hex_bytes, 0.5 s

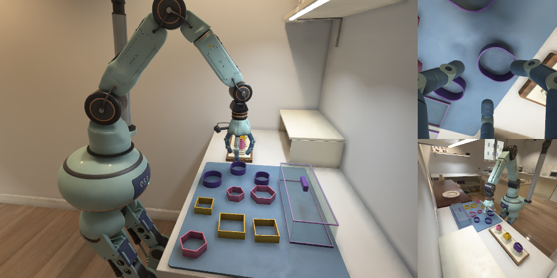R 111 420 861, 0 100 1, 24 -1 97, 64, tips 0 -40 146, 35 20 146, -35 20 146. Base. Camera 525, -1 38 92, 100 2 0

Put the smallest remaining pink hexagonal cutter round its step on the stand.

78424088080E8048468BB800800800800800800800800800800800800
